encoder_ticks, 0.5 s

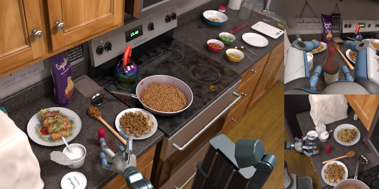R joints -9 67 -49 136 37 8 133, 212 -337 119, -9 -99 -9, -70 12 -70, 104, tips 0 -61 157, 62 0 157, 0 62 157, -62 0 157. Torso joints 294. Camera 669 395 1178, -47 -59 -66, -83 56 9
1947,2811,1492,3590,2470,2136,3559,104,0,-61,157,62,0,157,0,62,157,-62,0,157,294

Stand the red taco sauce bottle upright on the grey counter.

1865,2824,1507,3565,2540,2140,3550,104,0,-62,158,62,0,158,0,62,158,-61,0,157,294
